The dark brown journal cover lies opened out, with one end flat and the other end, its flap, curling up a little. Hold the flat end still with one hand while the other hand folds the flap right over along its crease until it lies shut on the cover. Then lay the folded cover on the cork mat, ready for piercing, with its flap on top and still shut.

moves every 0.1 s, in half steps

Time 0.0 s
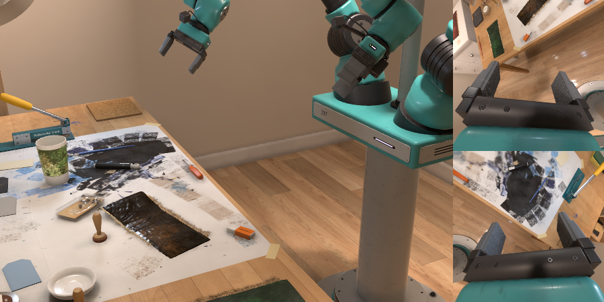C523 R460602654443572460418456537094 L559593552431564465507554584094

R500500500500500500460
R498506486497504496460 L489506492502498500500
R496514462493508491460 L469514480504494499500
R492524434486514486460 L446526466506490501500
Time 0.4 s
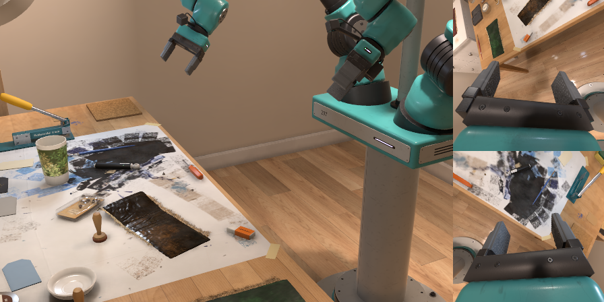C523 R460604649445573460418461542071 L555595549433565464505552585094

R489530413481520483460 L428534452509486503500
R487538403481522481460 L419540445510484502500
R487538403481524481460 L419540447510484502500
R485538403479526481460 L419540445510484502500
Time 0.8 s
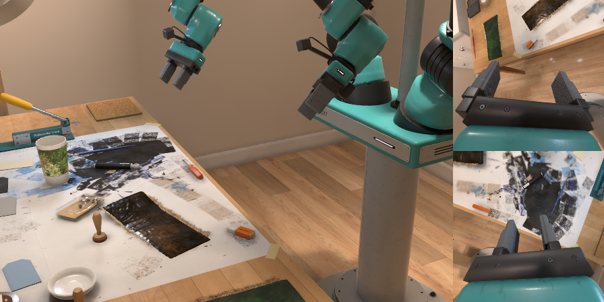C523 R457612628448574458423480560035 L538603537436566462494545589094

R485540399479526481461 L417542444509484505500
R481542402479526483500 L417544446509484507500
R480544406480528485500 L417544448509484507500
R480544406480528485500 L419544445509484505500
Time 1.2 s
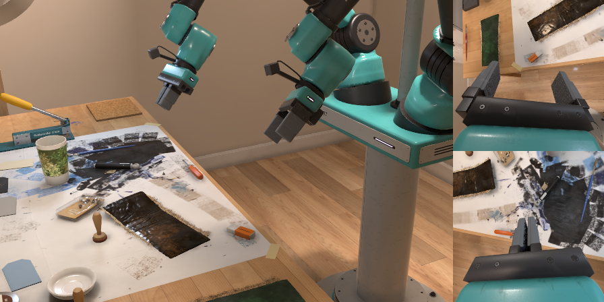C523 R453621607449574457436499577000 L520613525438567459481538590094

R478546406480528485500 L419546445511484506500
R475550411480528487500 L421548445511484506500
R473552415478526487500 L424548449509484507500
R467558414476528487500 L421550447509484509500
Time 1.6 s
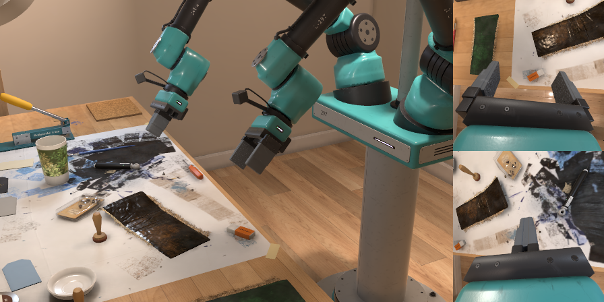C523 R447633587448573456454519587000 L502624513440567457469530590094

R466558422476528489500 L426550448509486509500
R465558428478526489500 L426556448507486509500
R463556443480524491500 L428558450507484509500
R465550457483520492500 L434558451507486509500
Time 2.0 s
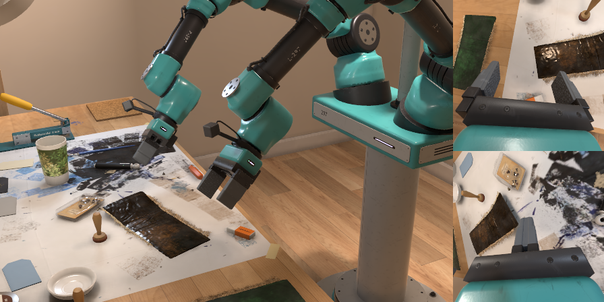C523 R440644574445571456471534590000 L488635504441567455458523588094

R471542468485516494500 L441556456507488509500
R479526483491510497500 L453548467507490507500
L466538475505492505500
R498500500498500500500 L479524483503494504500
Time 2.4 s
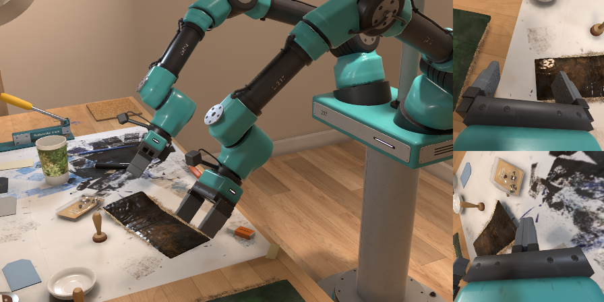C523 R436650569443569455480541589000 L478646496441566453450516585094

hold
R500500502500500500500
hold
R500500500
R498512486 L497516496
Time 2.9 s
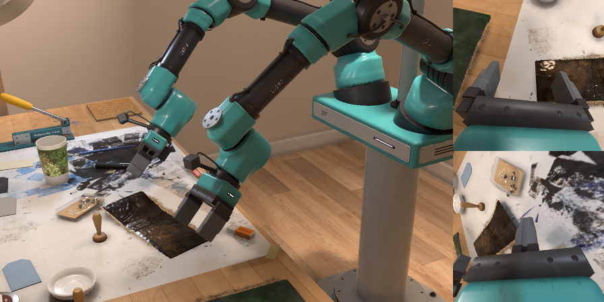C523 R436650570443569455480542589000 L477647495441566453449515585094

R499534468500502500500 L494538489500502498500
R503542463502502500500 L494548487
R506532475 L497538494502500498500
R509516480500500498500 L498528500
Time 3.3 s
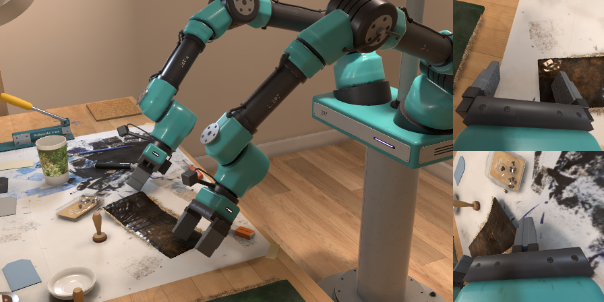C523 R436657563443569456481541589000 L476656493442567454450516585094

R517504477 L500518500
R515492482 L502518502
R510482486
R508470487500498502500
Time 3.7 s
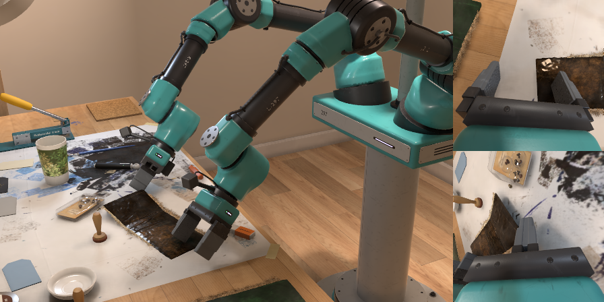C523 R439656560443570456481541589000 L475656493441567455450513585094

R511462482501496504500 L502516500
R518456473503494506500
R521452466507490509500
R526454458512484512500 L502516500
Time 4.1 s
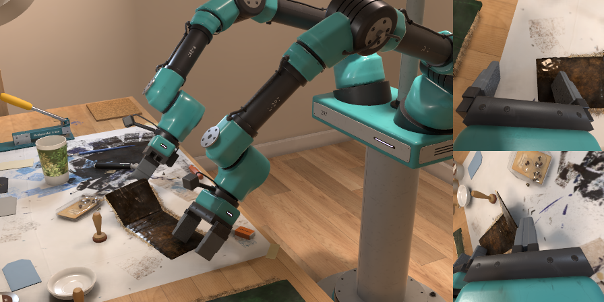C523 R442647555442568455475537589000 L476656493441567455449513585094

R531460451515482516500 L502516500
R536472444517480516500
R541486439517480516500
R540504441514480514500
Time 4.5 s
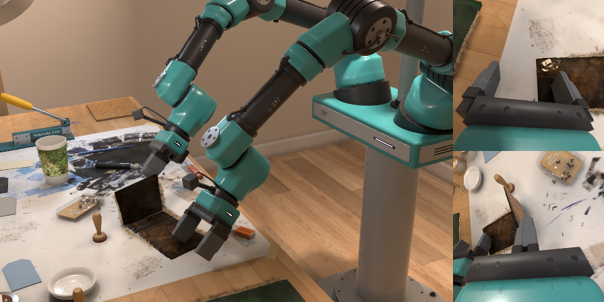C523 R450640543441567455458523588000 L476656493441567455450513585094

R538518442516480514540
R528532445516482514540 L500516502
R521542448514484512540
R505546463510486511540
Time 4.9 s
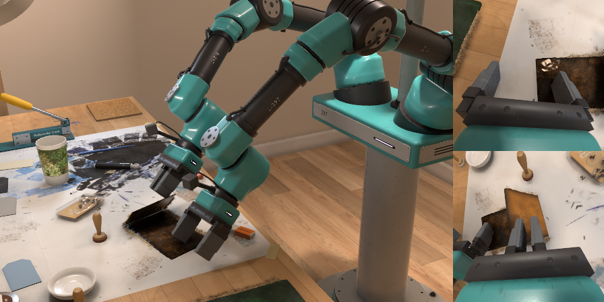C523 R457646531441567454445508583016 L476656493441567455450513585094

R494550473508488511540
R490544485505492507540
R495534495502496502540
R498522500500500500540
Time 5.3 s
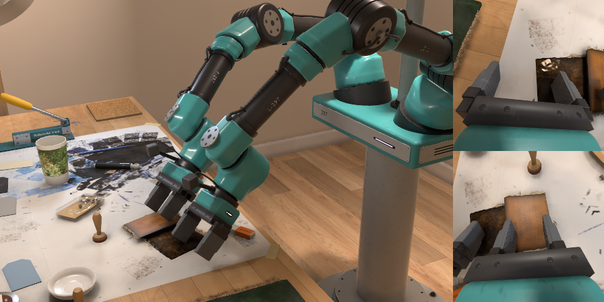C523 R455655528441566453439502580048 L476656493441567455450513585094

R500514500500500500540
R500510500500500500533
R500512500
R500514500
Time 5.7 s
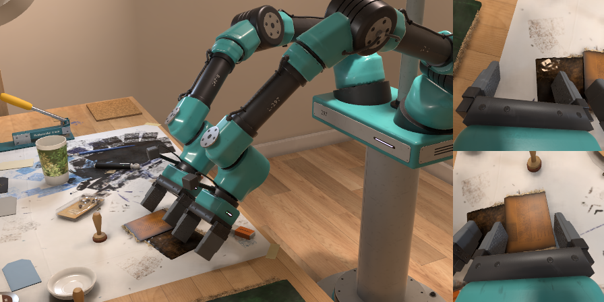C523 R455657527440565453439502580088 L476656493441567455450513585094

hold
hold
hold
hold
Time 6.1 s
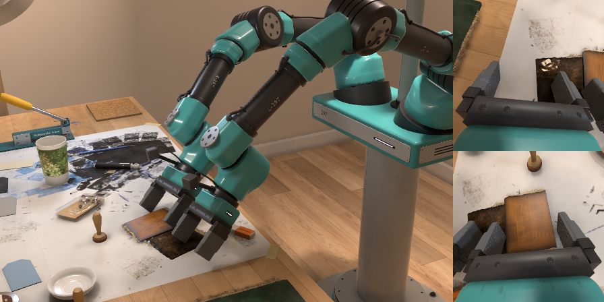C523 R455657527441565452440503580094 L476656493441567455450513585094

R502506500
R503506495 L502512500
R503508493 L502494500495502497500
R503510495502500502460 L504472499
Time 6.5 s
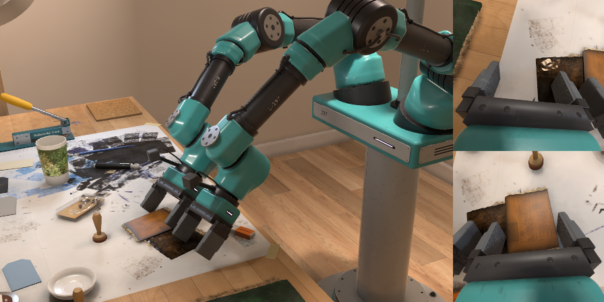C523 R456658526441565453440502580094 L476655493441567455450514586094

R502508498500500500460 L512446500494500501500
R500508500502500500460 L527432502
R500508500502500500490 L541432506
R500508500502500500490 L555432506500500498500
